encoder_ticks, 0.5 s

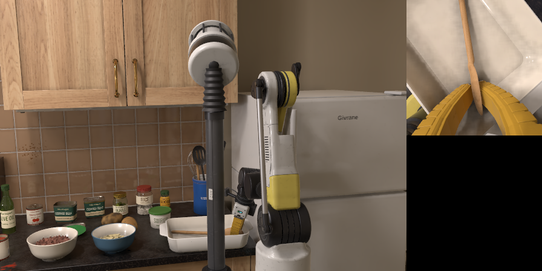R joints -45 10 155 9 73 117, 272 295 22, 9 31 -95, 95 24 17, 3. Torso joints 125. Camera -989 -427 625, 82 55 -15, 56 -83 -2
1541,2156,3817,2156,2884,3384,3,125

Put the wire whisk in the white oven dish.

1540,2157,3817,2155,2884,3385,20,125
